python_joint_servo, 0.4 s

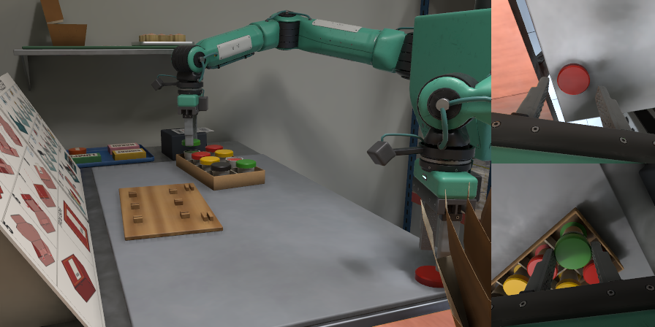R joints 105 41 -115 81 -77 77 -130, 682 -302 88, 0 -1 -100, -24 -97 1, 48. L joints 97 87 -104 130 86 -84 30, 397 414 53, 0 0 -100, -22 -98 0, 63. Torso joints 520. Base. Camera 770 993 332, -17 -96 -23, -98 18 0
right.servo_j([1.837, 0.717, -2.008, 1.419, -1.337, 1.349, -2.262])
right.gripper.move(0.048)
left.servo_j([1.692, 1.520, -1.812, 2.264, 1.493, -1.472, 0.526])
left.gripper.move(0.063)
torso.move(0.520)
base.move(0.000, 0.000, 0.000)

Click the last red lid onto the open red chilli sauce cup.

right.servo_j([1.808, 0.718, -2.012, 1.423, -1.355, 1.320, -2.257])
right.gripper.move(0.037)
left.servo_j([1.633, 1.507, -1.842, 2.252, 1.436, -1.402, 0.535])
left.gripper.move(0.038)
